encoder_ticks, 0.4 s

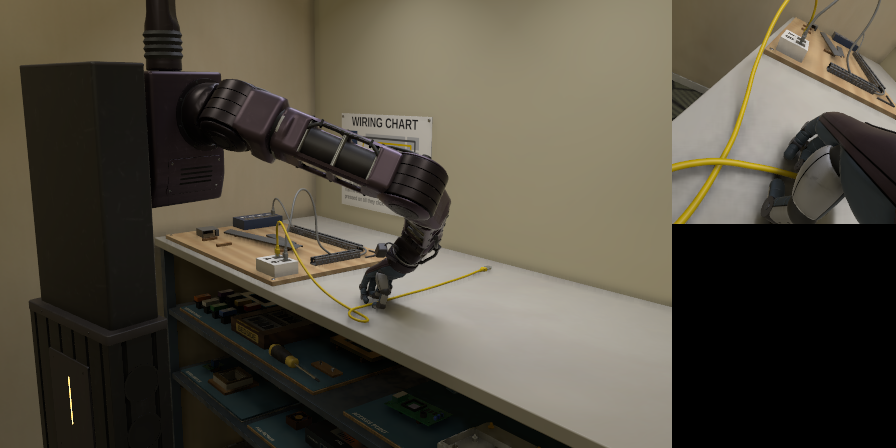R joints 51 61 -84 94 111 -45 -52, 388 -191 848, -24 10 -96, 38 93 0, 13, tips 15 21 90, 15 58 91, 5 36 62, -8 34 56, -18 33 50. Torso joints 737. Base. Camera -640 -1015 1287, 73 65 -20, 67 -75 0
2631,2744,1091,3122,3315,1537,1459,13,15,21,90,15,58,91,5,36,62,-8,34,56,-18,33,50,737,0,0,2048

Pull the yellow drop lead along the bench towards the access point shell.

2632,2744,1092,3123,3314,1537,1461,9,14,26,91,15,53,91,5,36,62,-8,34,55,-18,33,50,737,0,0,2048
